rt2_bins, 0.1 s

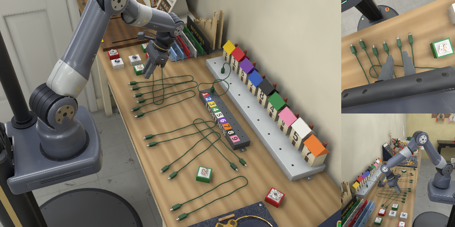R 415 229 926, -48 0 -88, 2 100 0, 22. Base. Camera 117 -913 1848, 24 68 -70, 94 -33 0

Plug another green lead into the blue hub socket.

0 124 129 123 129 138 127 204 128 128 128
